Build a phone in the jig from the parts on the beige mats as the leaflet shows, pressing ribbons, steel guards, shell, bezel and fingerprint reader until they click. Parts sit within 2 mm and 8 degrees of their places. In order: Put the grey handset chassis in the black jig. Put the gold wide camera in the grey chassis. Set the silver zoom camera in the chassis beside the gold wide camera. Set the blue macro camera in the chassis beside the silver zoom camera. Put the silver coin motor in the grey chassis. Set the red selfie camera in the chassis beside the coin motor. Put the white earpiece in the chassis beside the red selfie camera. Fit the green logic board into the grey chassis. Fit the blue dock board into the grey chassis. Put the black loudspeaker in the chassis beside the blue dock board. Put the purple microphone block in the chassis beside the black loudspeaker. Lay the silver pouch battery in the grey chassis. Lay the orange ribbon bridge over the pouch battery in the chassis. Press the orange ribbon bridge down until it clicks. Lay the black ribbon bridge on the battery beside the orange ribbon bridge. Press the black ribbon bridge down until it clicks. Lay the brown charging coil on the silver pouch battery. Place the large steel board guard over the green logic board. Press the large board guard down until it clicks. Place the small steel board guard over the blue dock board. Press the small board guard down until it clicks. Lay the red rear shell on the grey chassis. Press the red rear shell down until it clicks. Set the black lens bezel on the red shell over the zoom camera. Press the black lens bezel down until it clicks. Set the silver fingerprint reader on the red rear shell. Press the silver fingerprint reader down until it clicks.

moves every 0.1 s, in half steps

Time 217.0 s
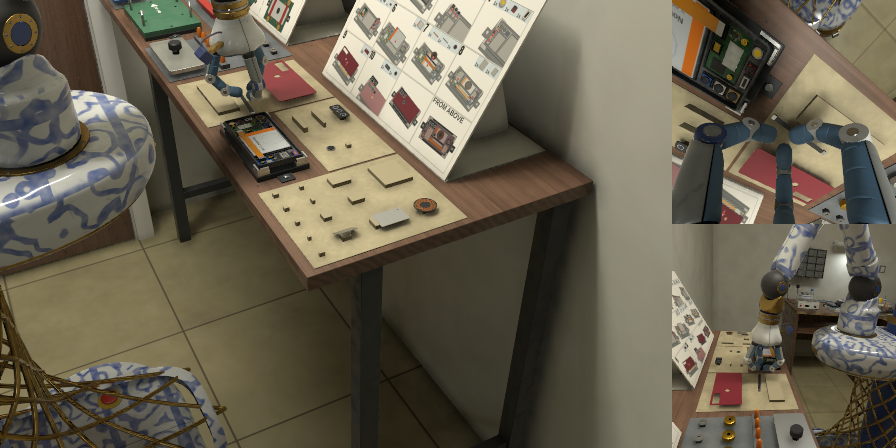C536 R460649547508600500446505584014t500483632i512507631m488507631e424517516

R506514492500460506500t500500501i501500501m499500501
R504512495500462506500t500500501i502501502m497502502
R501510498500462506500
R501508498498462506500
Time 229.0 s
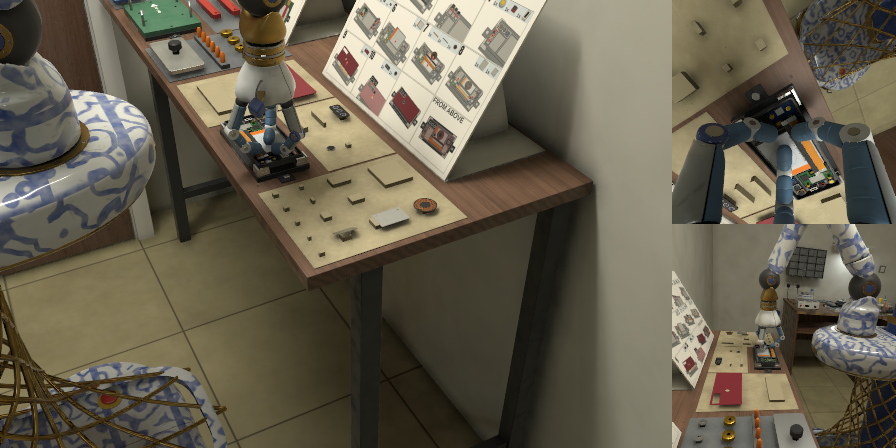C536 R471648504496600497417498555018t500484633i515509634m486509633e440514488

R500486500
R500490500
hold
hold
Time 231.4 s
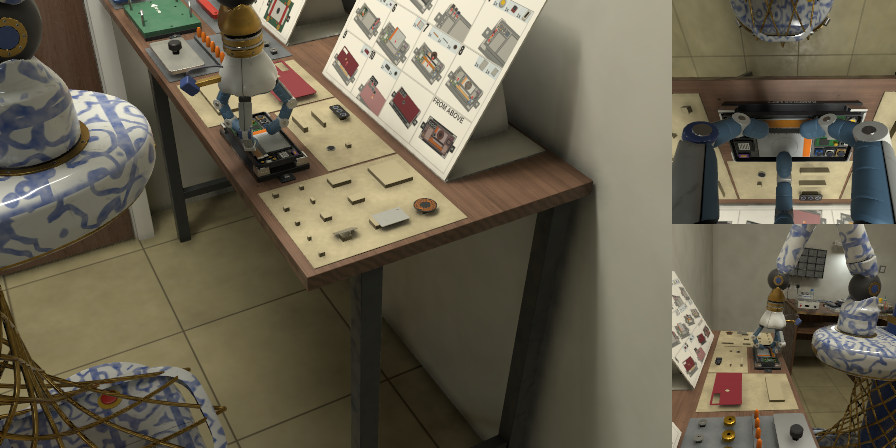C536 R466647511503600501508499600038t500473633i523514632m477514633e431512498

hold
R500500500
hold
hold
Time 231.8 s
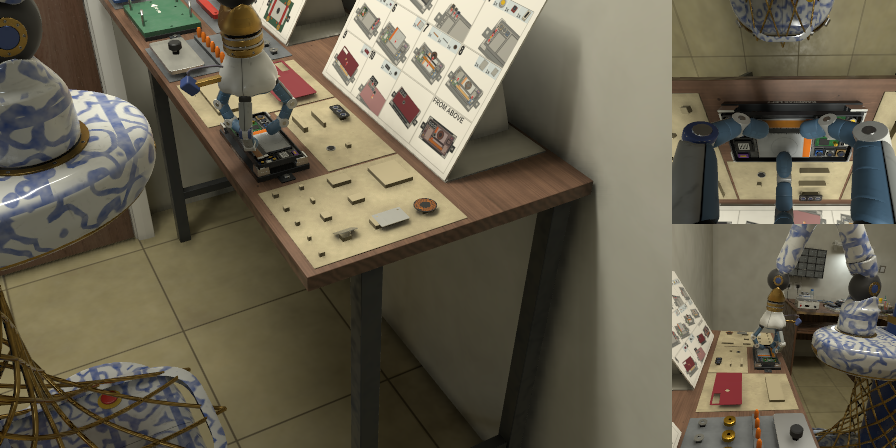C536 R466648511503600501507499600038t500473633i523514632m477514633e431512498

R500504500
R499510502
R499510502
R500508500
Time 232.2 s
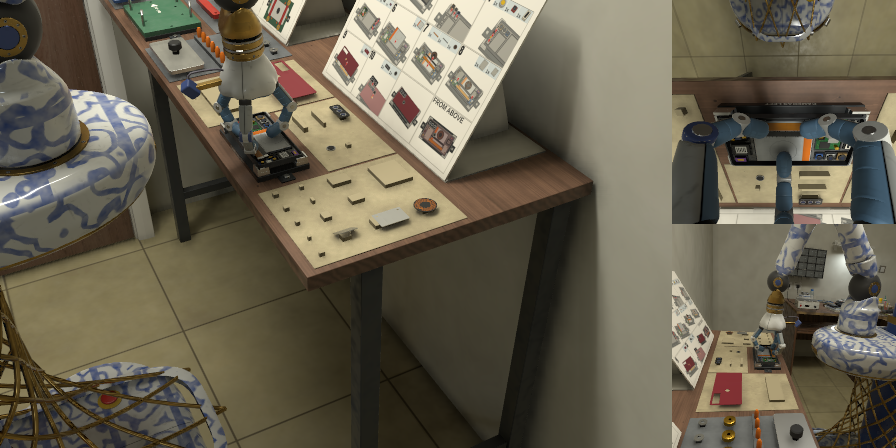C536 R466649511503600501507499600038t500473633i523514632m477514633e432513499

hold
hold
hold
R502500501
R504500502
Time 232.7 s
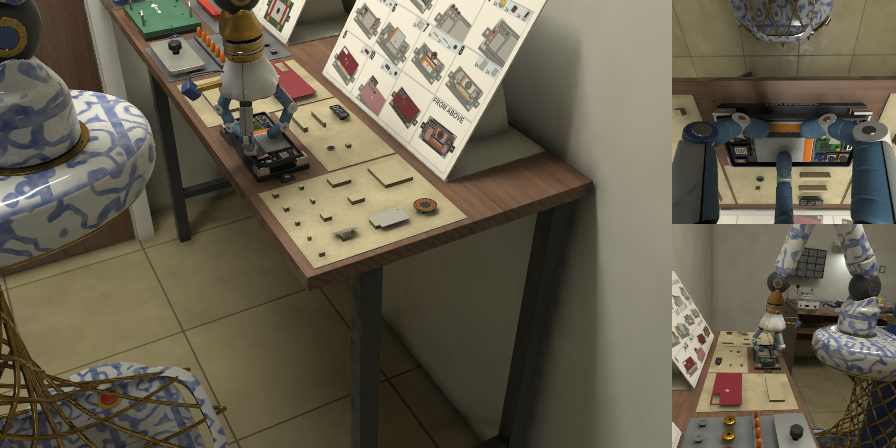C536 R467650511503600501507499600038t500473633i523514632m477514633e432513499

R506500502
R506500502
R506500502
hold
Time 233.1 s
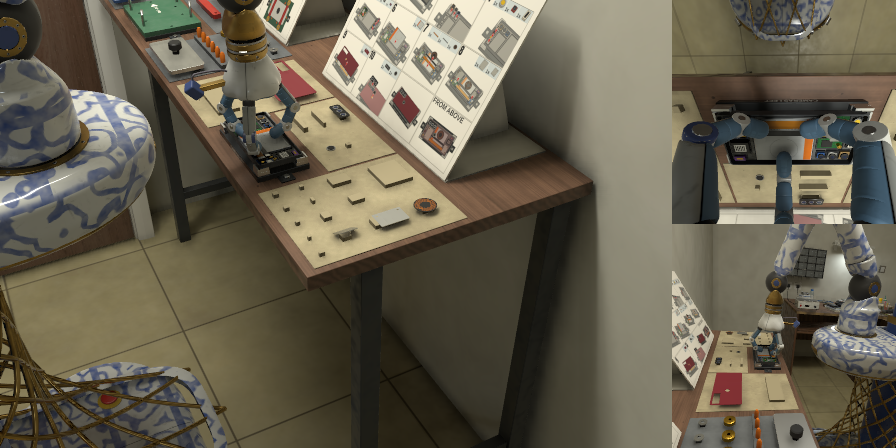C536 R468650511503600501507499600038t500473633i523514632m477514633e433513499

R503500503
R505500504
R504500502
hold
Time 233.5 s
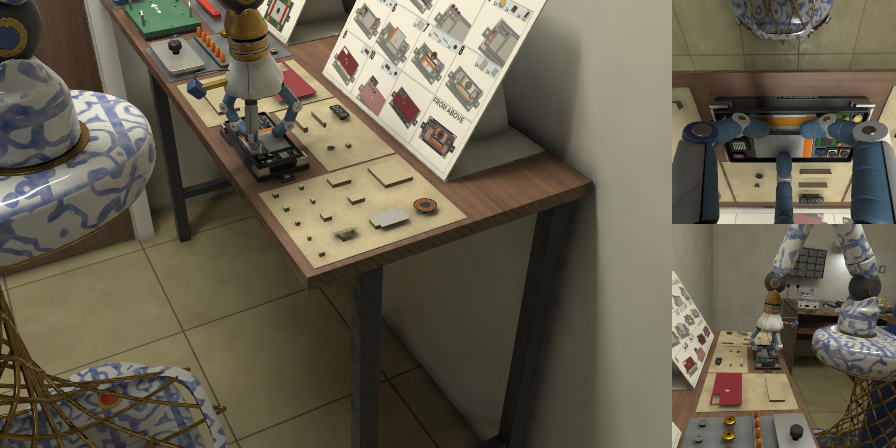C536 R468650512503600501507499600038t500473633i523514632m477514633e433514500

hold
Rt500499500
hold
hold
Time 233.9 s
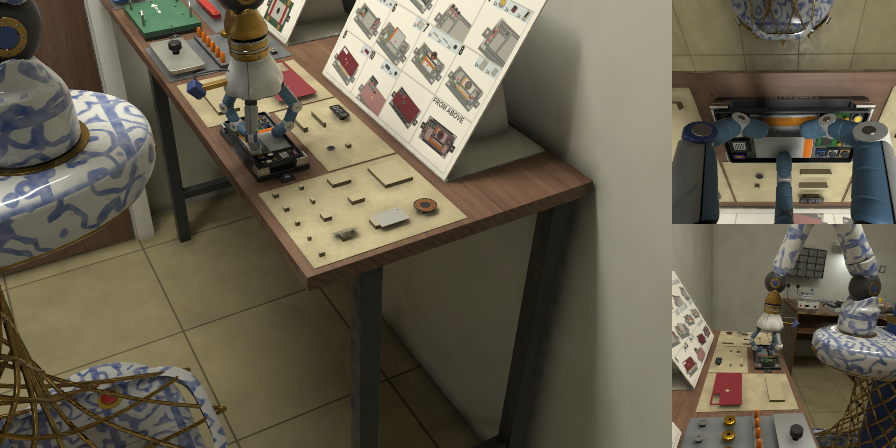C536 R468650512503600501507499600038t500473633i523514632m477514633e433514500

R500500500500486500500
R500500500500472500500
R498498499499464502500
R498498499497464501500i500500501
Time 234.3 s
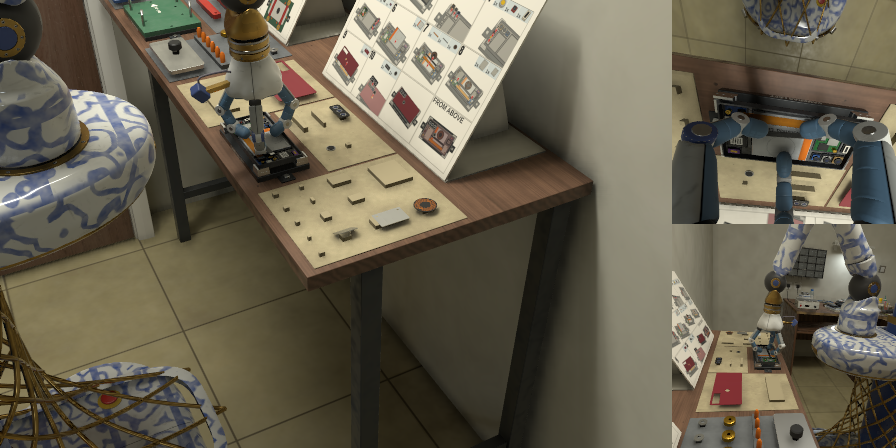C536 R468650512502600501488499599038t500472633i523514632m477514633e434513498

R498498499498462499500t500501500
R498498499500464500500
R499496497499464502500
R501494498499464502500
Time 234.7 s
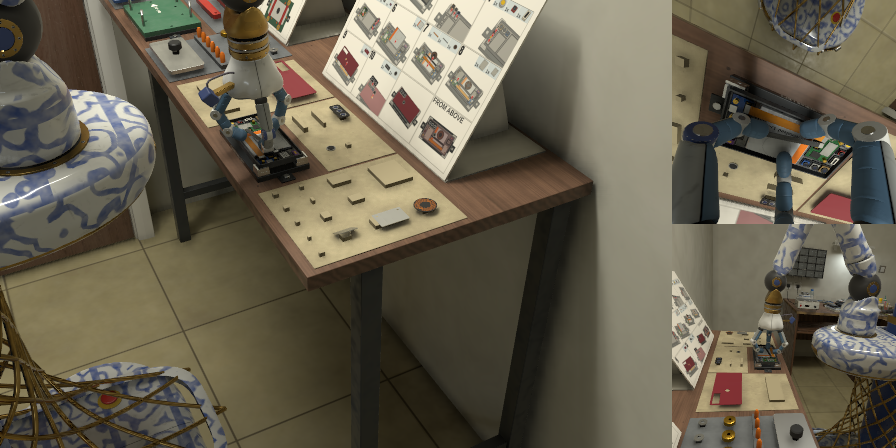C536 R468649511502600501462500592038t500473633i523514633m477514633e435513496

R500494500499464502500
R500494500498464499500
R498494499498464499500
R498494499499464502500
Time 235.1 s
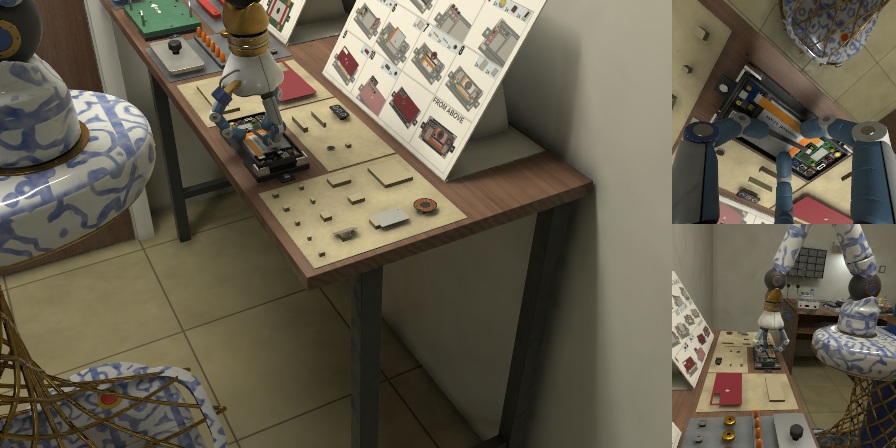C536 R467648512501600500439501579038t500473633i523514633m477514633e435512494

R499494497499464502500
R501496498498466499500
R500498500498478499500
hold
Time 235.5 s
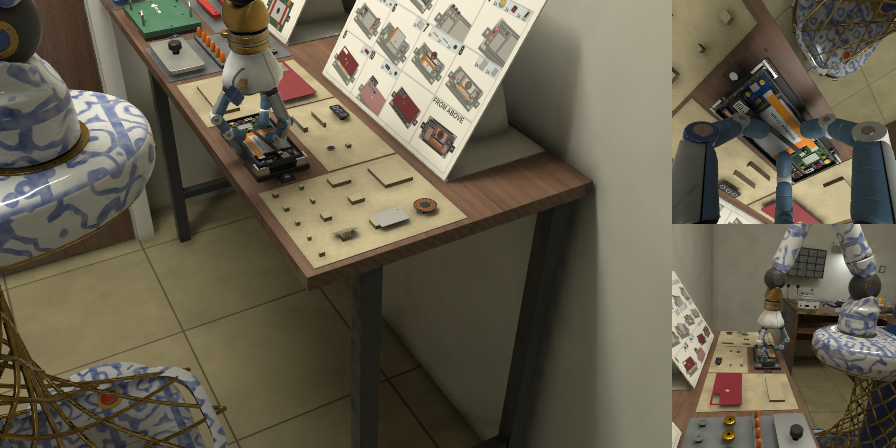C536 R467647511501600499424501565038t500473633i523514633m477514633e435512492

hold
hold
hold
R504502500499486502500t500505500i495497500m505497500
R510504502497472503500t500511500i491494500m509495500
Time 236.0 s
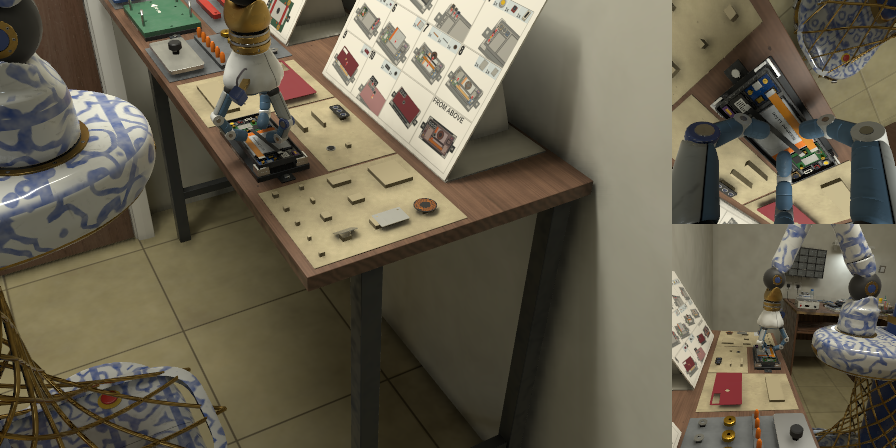C536 R468647511500600499420501560032t500476633i521513633m479512633e436512492

R516504504497466503500t500501499i498498498m502499499
R513502505497468501500t500499500i499499499m501499500
R507500503497480501500t500502500i496498500m504498500
R502500501500492500500t500503501i496498501m504498501
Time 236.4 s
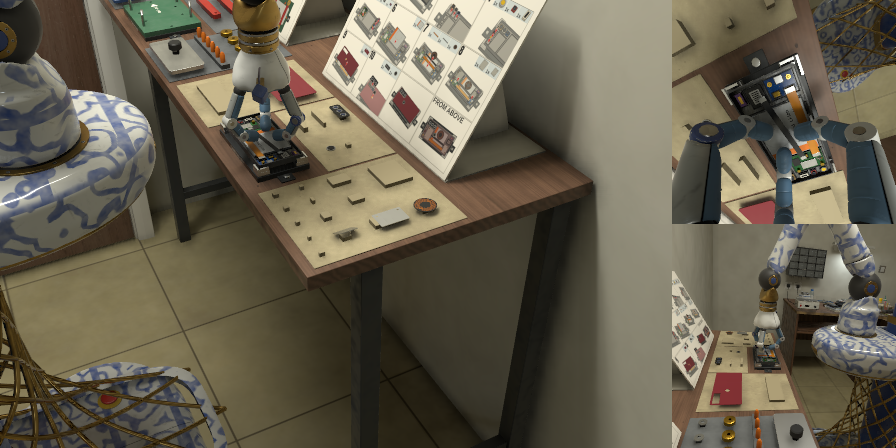C536 R470648512499600497411501545026t500478633i518510632m482510633e438514492

Rt500504500i496498500m504498500
Rt500501499i498499499m502499499
R500500500t500501499i498499499m502499499
Rt500499500i499500500m501499500
Rt500501500i499499499m502499499
Ri499499499
Rt500501500i500499500m500499500
